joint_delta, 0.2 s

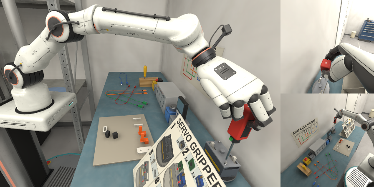R joints 11 48 48 -40 49 72, 942 -215 299, 51 17 -84, 32 -95 0, 36, tips 22 38 177, 34 96 177, 9 96 178, -14 61 79, -31 59 72. Torso joints 573. Base. Camera 661 -580 518, -7 90 -44, 99 9 4

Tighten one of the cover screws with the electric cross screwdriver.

R500505497500497502485t503527492i498488497m499486495r500500500l501500500 B500500500
